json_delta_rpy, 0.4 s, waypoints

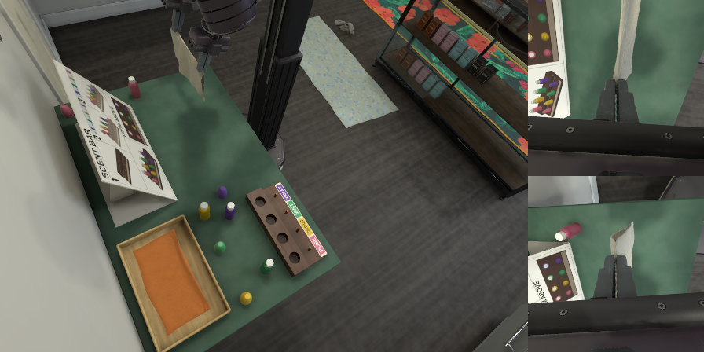R 289 -84 231, 28 1 -96, -96 -2 -28, 2. L 288 116 231, 28 0 -96, -96 -1 -28, 2. Base. Camera 583 808 909, -36 -35 -87, -85 50 15

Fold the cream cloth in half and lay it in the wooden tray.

{"right": {"position": {"x": -2.3, "y": 0.3, "z": 5.4}, "rotation": {"roll": 0.0, "pitch": -0.9, "yaw": 0.3}, "grip": 0.00}, "left": {"position": {"x": -4.4, "y": 1.5, "z": 5.3}, "rotation": {"roll": 0.4, "pitch": -0.7, "yaw": 0.5}, "grip": 0.00}}
